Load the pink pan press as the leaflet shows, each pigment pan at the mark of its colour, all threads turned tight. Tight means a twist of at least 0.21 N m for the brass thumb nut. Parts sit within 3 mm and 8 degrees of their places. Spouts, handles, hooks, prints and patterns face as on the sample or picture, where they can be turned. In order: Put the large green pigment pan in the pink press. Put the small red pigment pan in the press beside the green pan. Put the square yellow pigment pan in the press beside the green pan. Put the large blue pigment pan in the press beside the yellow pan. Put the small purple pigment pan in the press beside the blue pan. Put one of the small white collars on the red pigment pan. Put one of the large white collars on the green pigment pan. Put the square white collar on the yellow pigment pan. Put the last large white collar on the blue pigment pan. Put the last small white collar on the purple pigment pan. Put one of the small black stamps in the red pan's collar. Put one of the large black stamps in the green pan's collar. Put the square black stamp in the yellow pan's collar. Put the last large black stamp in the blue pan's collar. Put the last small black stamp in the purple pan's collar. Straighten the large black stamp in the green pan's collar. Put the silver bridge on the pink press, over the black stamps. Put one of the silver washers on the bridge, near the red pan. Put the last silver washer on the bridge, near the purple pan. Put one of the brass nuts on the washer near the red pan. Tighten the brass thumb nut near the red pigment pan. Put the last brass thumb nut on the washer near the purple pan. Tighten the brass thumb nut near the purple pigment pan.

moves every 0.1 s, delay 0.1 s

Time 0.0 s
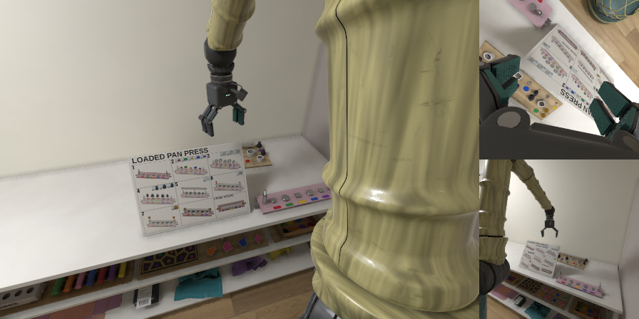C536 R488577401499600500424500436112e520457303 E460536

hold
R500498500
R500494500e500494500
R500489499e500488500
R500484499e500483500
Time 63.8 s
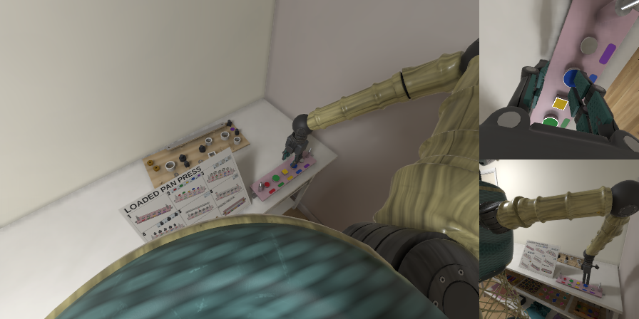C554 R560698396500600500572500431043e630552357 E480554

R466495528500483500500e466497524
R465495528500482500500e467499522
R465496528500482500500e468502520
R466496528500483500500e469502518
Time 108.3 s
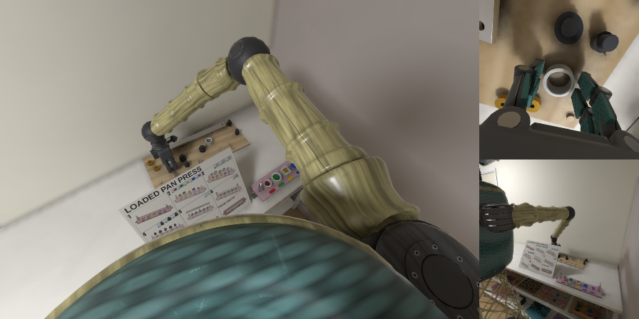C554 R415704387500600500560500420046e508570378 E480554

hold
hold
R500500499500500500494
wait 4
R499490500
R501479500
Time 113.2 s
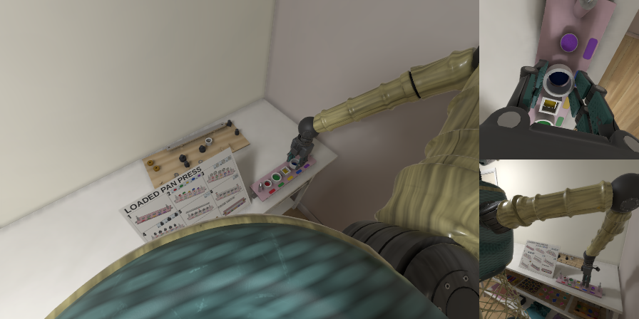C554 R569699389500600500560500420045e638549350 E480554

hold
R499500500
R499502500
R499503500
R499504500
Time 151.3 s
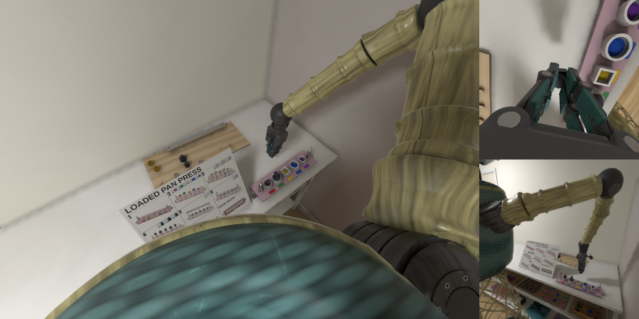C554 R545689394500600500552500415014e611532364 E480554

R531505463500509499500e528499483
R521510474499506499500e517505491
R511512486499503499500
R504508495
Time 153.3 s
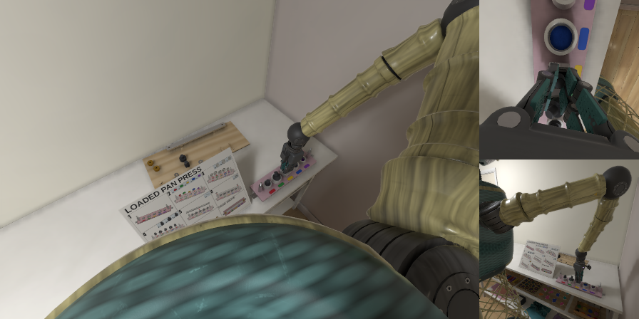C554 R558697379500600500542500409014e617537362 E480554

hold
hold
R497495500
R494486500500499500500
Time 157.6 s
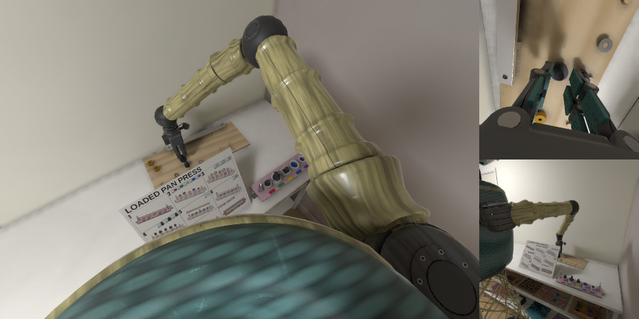C554 R427696400500600500552500415028e516560380 E480554

R500516500
R500513500
R500508500
R500504499
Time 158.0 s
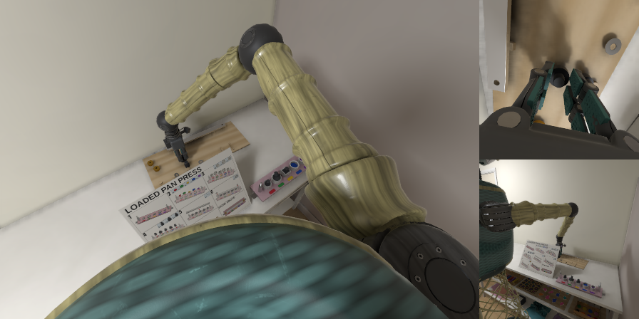C554 R427702400500600500552500415028e515564380 E480554

hold
hold
R500500500500500500481
hold
hold
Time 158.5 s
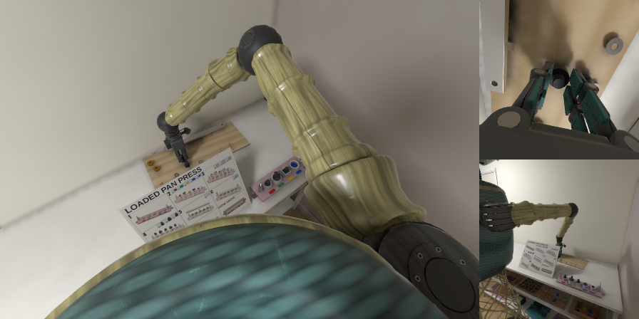C554 R427702400500600500552500415018e515564380 E480554

hold
hold
hold
R500488500
R502477500e510484501
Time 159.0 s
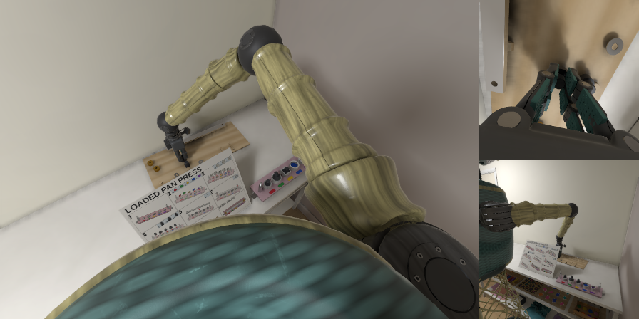C554 R427701399500600500552500415014e515563379 E480554

R510470499e518477502
R521471497500499500500e524472502
R535476498e533472503
R548485496499499500500e541476504
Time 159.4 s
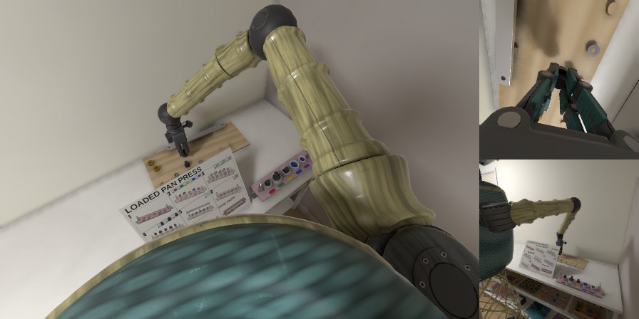C554 R437689399500600501553501415014e525551381 E480554

R554493495499499500500e544479503
R556497495e543484502
R555500495500499499500e542488501
R555500495500498499500
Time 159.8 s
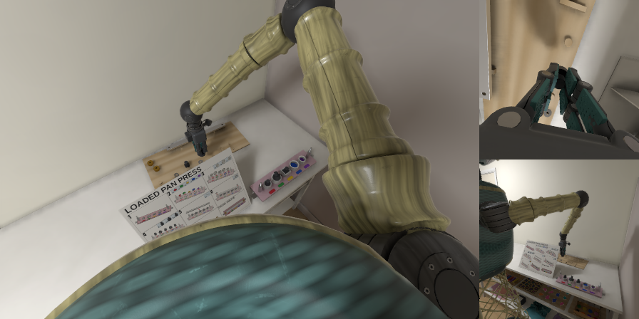C554 R461687397500600501554501416014e544543382 E480554

R556501495
R556501495499499500500e544492497
R555500496e546493495
R556500495500499499500e545492493
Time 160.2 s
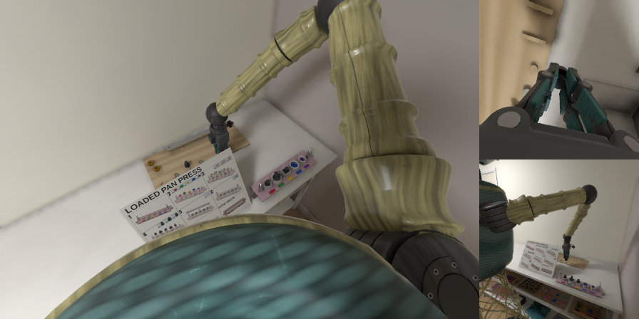C554 R485687395499600500556501417014e564539380 E480554

R555500495500499499500
R554500495500499499500
R554500495500499500500e545495488
R555501495500498500500e549497486
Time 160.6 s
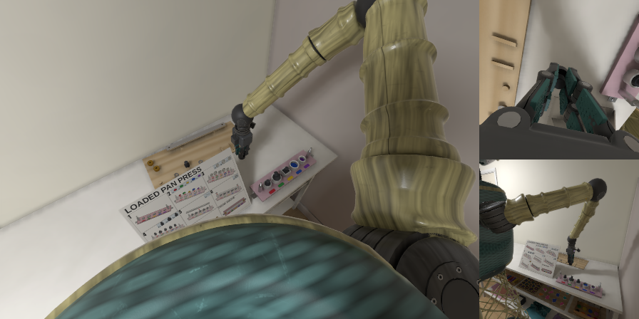C554 R510687393499600501557501418014e584535376 E480554

R557501495e547498484
R556500495499499499500e544499483
R555500495e546498480
R555500495500499499500e545499478
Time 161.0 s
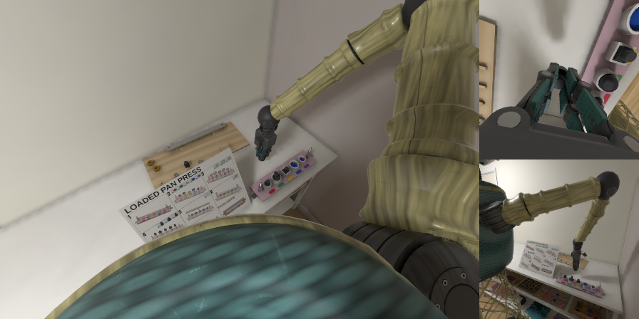C554 R535688391499600500558500419014e605535367 E480554

R554501495e545500476
R555502496500499499500e545502474
R553505495500499499500e540504475
R549508495500499499500e533507478
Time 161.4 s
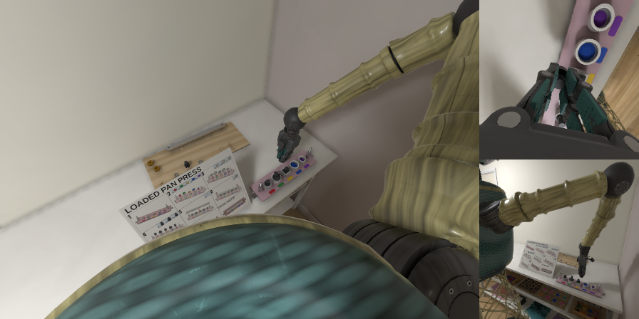C554 R559689389499600500560501420014e625536356 E480554

R534512497500499499500e521508487
R520514499
R508509500
hold
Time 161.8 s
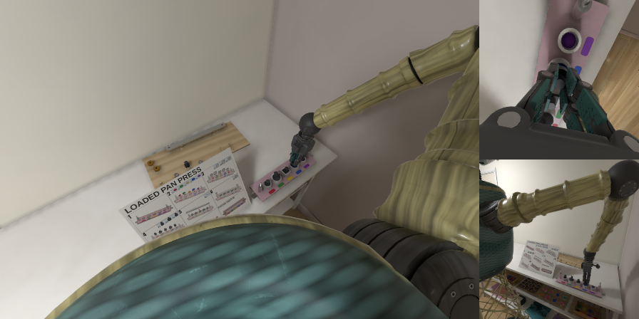C554 R570694389500600500560500420014e631539352 E480554

hold
R499499499
hold
hold
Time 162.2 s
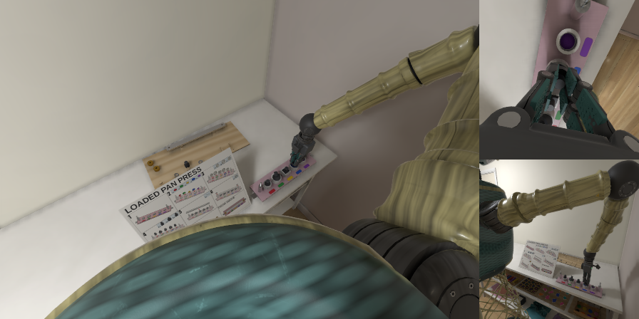C554 R570694389500600500560500420014e631539353 E480554

R498499500
R498499500
hold
hold
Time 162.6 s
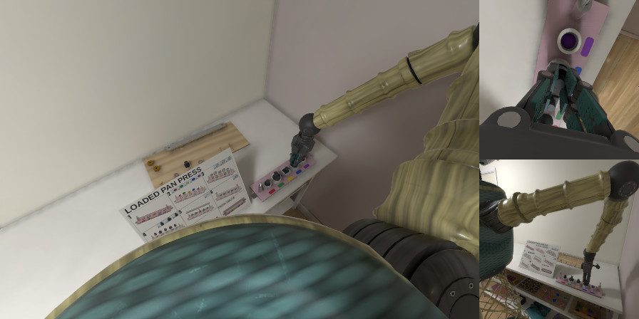C554 R569694389500600500560500420014e630539353 E480554

R499500500
R499502500
R499503499
R500504499
R500505499
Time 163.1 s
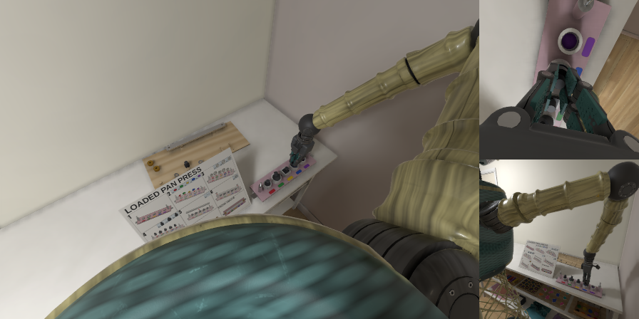C554 R569695389500600500560500420014e630540354 E480554

R499505499
R499505500
R499505500
R500503499
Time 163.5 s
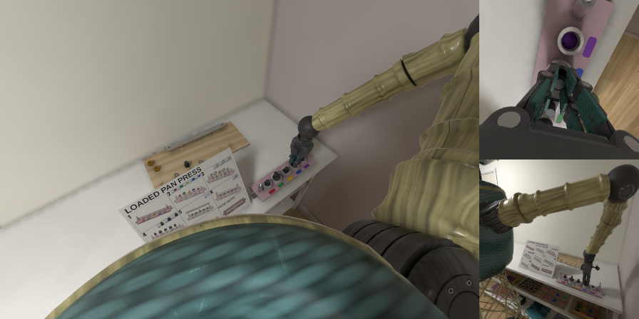C554 R569698389500600500560500420014e628541355 E480554

R500501499
R500499500
hold
hold
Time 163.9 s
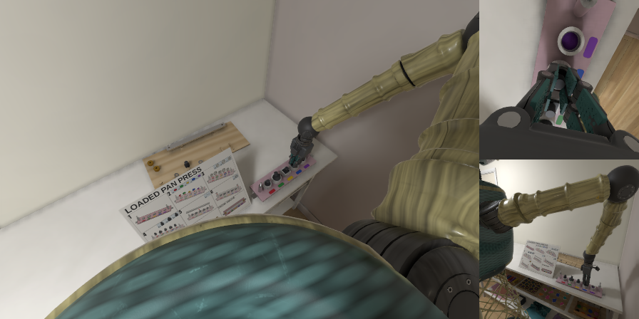C554 R569698389500600500560500420014e628541355 E480554

R499500499
hold
hold
R500499500500500500510
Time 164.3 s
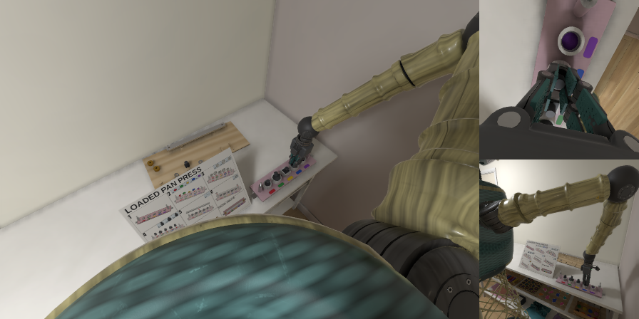C554 R569698389500600500560500420014e628541355 E480554

hold
hold
hold
R497495499
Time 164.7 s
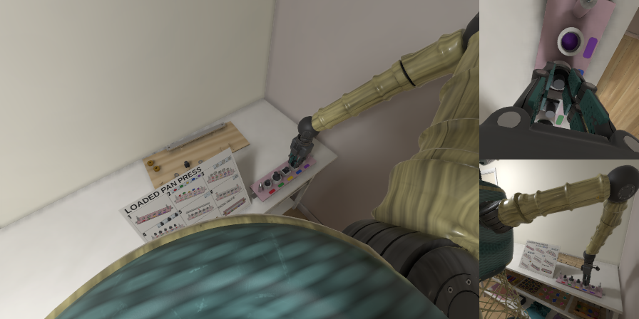C554 R569698389500600500560500420024e628541355 E480554

R493486500
R482480501
R466480502e482488509
R454485503e472492517
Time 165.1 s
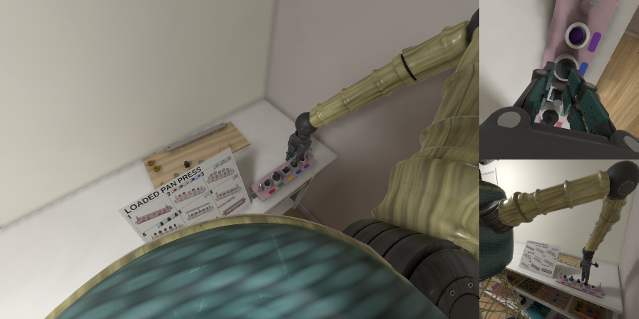C554 R561691389500600500560500420024e624536357 E480554

R447491504e462493523
R445496504e457497525
R445499504e456500524
R445499504500500501504e455501522
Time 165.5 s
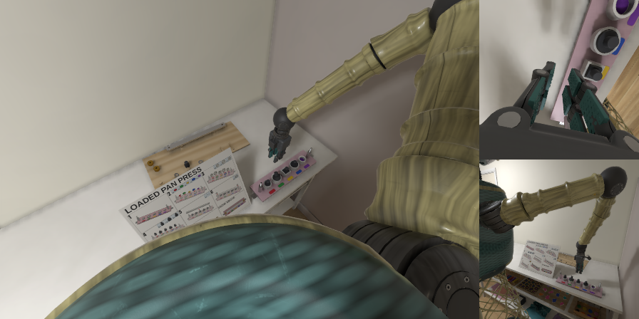C554 R538689391500600500560500420024e606535367 E480554

R445499503e455502520
R445499502e455504518
R446499503e457503515
R445499503e457504513
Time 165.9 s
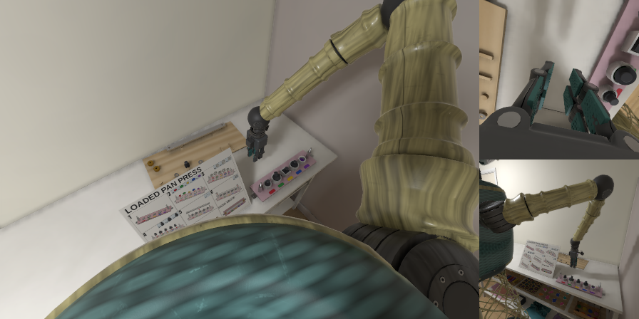C554 R513689392500600500560500420028e585536375 E480554

R446499502e456506512
R445499502e456505510
R445500501e457508509
R445499500e458508507
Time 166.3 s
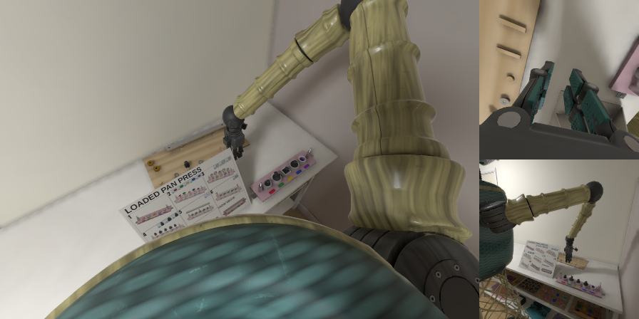C554 R489689393500600500560500420028e566539380 E480554

R446499500e457508505
R446499500e456508503
R445499498e458510502
R445499497e459511501
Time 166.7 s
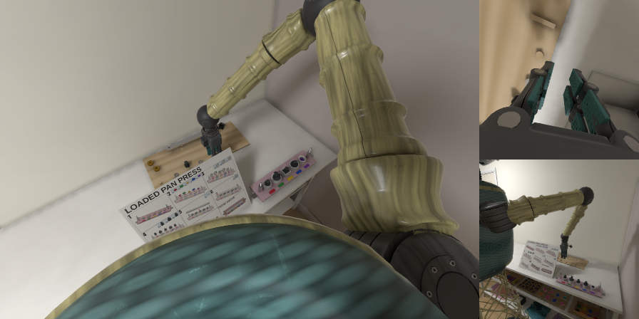C554 R465688392500600500560500420028e546542381 E480554

R446500496e459513500
R447502496e458513498
R449506496e458516497
R458510497e465517497
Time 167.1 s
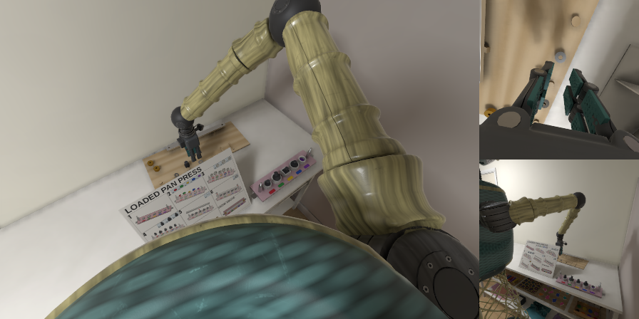C554 R441689391500600500560500420028e528548381 E480554

R474514498e477516498
R489512499e488510499
R497506500e496505500
Re500500500
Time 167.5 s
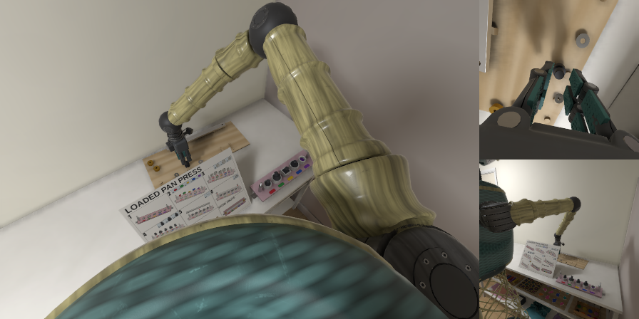C554 R434694390500600500560500420028e521553380 E480554

hold
R500499499
hold
hold
R502500499
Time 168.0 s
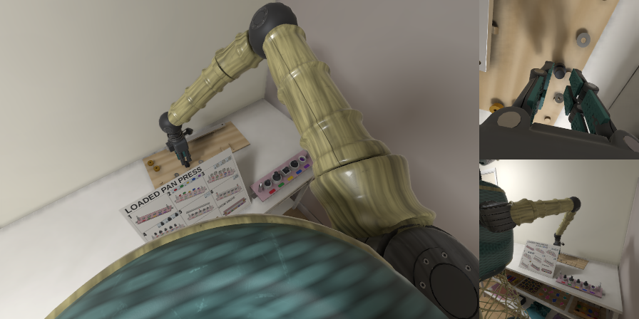C554 R434694390499600500560500420028e521553380 E480554

hold
hold
hold
R500504500
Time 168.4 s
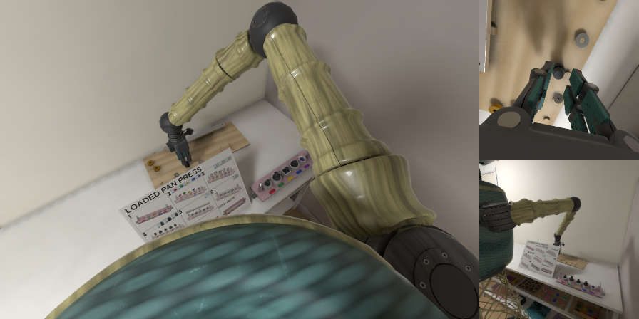C554 R435694390499600500560500420028e521553380 E480554

R500510500
R500515500
R500516500e496513501
R500513500e497512501
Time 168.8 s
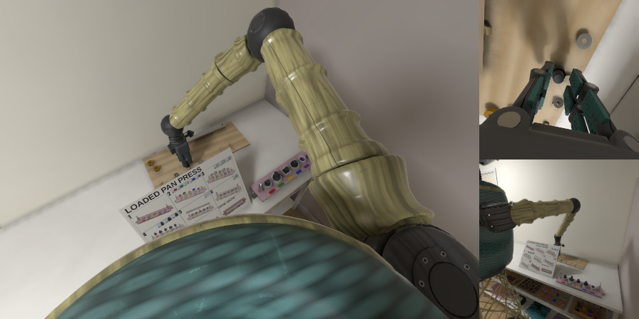C554 R435700390500600500561500420028e520557380 E480554

R500508500e497506500
R500504500e498503500
Re499501500
hold
